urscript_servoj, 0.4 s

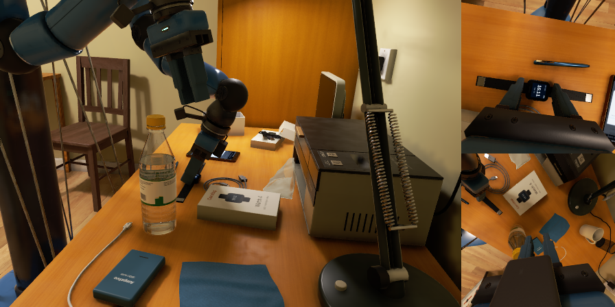R joints -7 9 117 -4 -109 -66, 513 -173 254, 29 -2 -96, 91 -32 28, 22. L joints -23 22 52 13 -95 32, 416 20 20, -41 -8 -91, -19 98 0, 57. Torso joints 753. Base. Camera 745 -676 351, -29 90 -34, 95 32 4
servoj([-0.1280, 0.1523, 2.0338, -0.0637, -1.8986, -1.1476]) # right
rq_move(195) # right
servoj([-0.3930, 0.3815, 0.9115, 0.2355, -1.6615, 0.5587]) # left
rq_move(102) # left
set_torso([0.753])
set_base([0.000, 0.000, 0.0000])

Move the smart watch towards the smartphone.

servoj([-0.1279, 0.1533, 2.0327, -0.0636, -1.8991, -1.1476]) # right
servoj([-0.3952, 0.3826, 0.9075, 0.2337, -1.6577, 0.5602]) # left
rq_move(204) # left
set_base([0.000, 0.000, 0.0002])
